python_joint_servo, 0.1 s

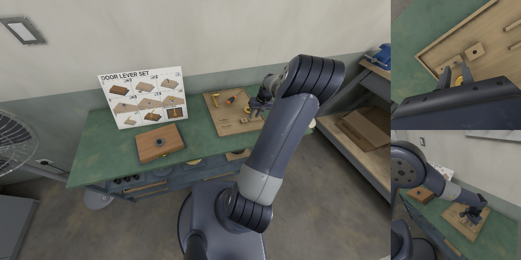R joints 18 44 74 0 62 -19, 547 -161 856, 0 0 -100, -1 100 0, 26. Torso joints 428. Camera 13 157 1443, 57 3 -82, 6 -100 0
arm.servo_j([0.321, 0.768, 1.300, 0.001, 1.074, -0.333])
arm.gripper.move(0.026)
torso.move(0.428)

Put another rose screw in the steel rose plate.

arm.servo_j([0.321, 0.770, 1.301, 0.001, 1.069, -0.332])
